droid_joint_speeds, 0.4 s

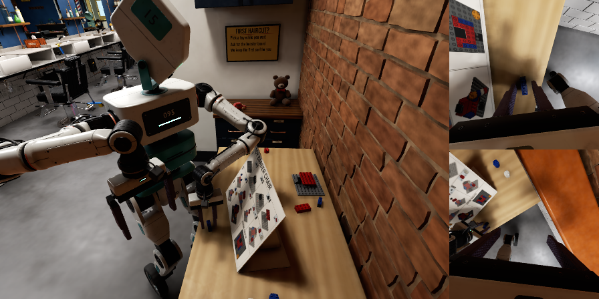R joints 116 55 -99 108 -72 97 -127, 420 -260 318, 0 0 -100, 0 -100 0, 128. L joints 70 11 -101 101 68 -80 63, 336 -11 23, 0 0 -100, -51 -86 0, 42. Torso joints 348. Base. Camera 907 -415 819, -63 57 -53, 69 72 -5

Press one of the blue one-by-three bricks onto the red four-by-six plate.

[0.00, 0.00, 0.00, -0.01, 0.01, 0.01, 0.00, 0.00, 0.03, -0.01, -0.04, -0.01, 0.02, 0.04, 0.01, 0.68, -0.003, 0.000, 0.000, 0.000]
